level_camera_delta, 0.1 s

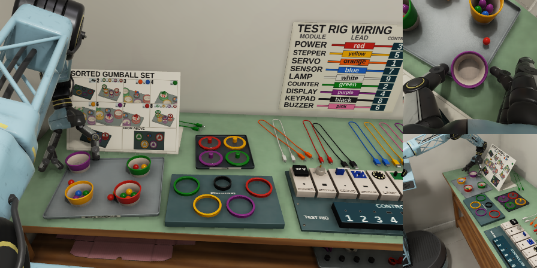R -417 638 824, 24 86 -45, -85 -4 -52, 95, tips 0 -61 176, 30 111 168, 0 57 178, -30 111 168. Camera 679, 1 54 84, 100 -1 0

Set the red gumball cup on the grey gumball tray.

R502489499501500500509t500496500i500512491m500505500r500512491
